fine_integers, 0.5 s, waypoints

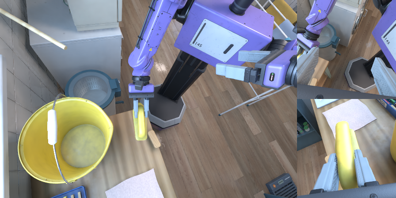R 543 -149 1090, 67 43 -61, 51 -86 -5, 30. L 396 12 1382, -35 -65 -67, -87 50 -3, 94. Camera 746 -136 1663, -44 -2 -90, -42 89 18
54329,-14869,108965,-25155,-6501,-12114,2964,39577,1191,138178,11764,-20687,5615,9400

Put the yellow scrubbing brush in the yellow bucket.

60928,-21271,123277,-26506,-7180,-10518,0,39515,1141,138197,11769,-20698,5612,9400
